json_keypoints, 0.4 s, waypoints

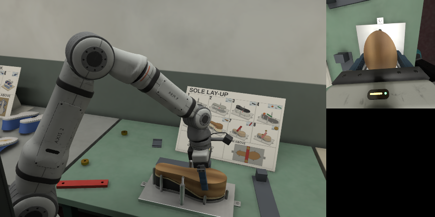R 268 -476 83, -4 -20 -98, -97 23 -1, 87. Base. Camera -472 -333 631, 93 1 -38, 2 -100 2
{"arm": {"points": [273.4, -451.5, 200.2, 320.4, -488.1, 83.1, 216.3, -463.1, 82.4]}, "base": [0.0, 0.0, 0.000]}

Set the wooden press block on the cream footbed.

{"arm": {"points": [272.9, -448.7, 198.1, 315.5, -484.9, 81.3, 221.1, -462.3, 80.2]}}
